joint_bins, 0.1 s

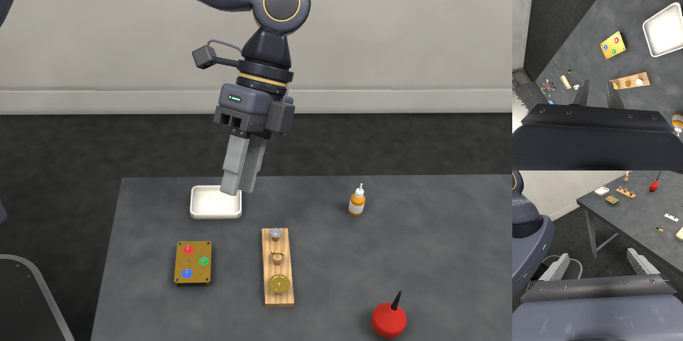R joints -5 36 -2 88 38 74 61, 468 -28 159, -22 80 -55, 96 29 4, 110. L joints 53 24 11 70 19 79 -28, 451 489 155, 34 -51 -79, -24 76 -60, 32. Torso joints 425. Camera 833 235 667, -55 41 -73, 58 82 2

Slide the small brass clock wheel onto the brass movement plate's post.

128 128 128 128 128 128 128 255 125 131 129 125 122 127 119 73 128
